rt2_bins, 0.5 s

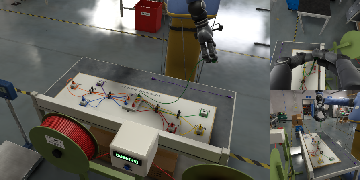R 937 50 541, 21 44 -87, 96 -26 10, 0, tips 0 -14 161, 15 0 157, -15 16 162. Base. Camera 1975 -197 1184, -76 -10 -64, -13 99 0

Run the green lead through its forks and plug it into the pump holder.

0 129 119 106 126 129 128 255 128 128 128 128 128 128 128 128 128 128 128 128
